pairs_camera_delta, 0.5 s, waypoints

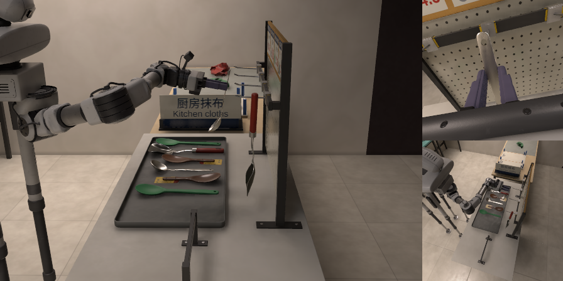R 43 -184 1589, 98 18 1, -5 33 -94, 18. Base. Camera 686, -1 -94 -34

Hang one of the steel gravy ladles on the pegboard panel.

position x=+30 y=+10 z=-2 rotation rx=-0.1 ry=+1.5 rz=-4.8 grip=-18 | base forward=+0 left=+0 turn_left=+0.0
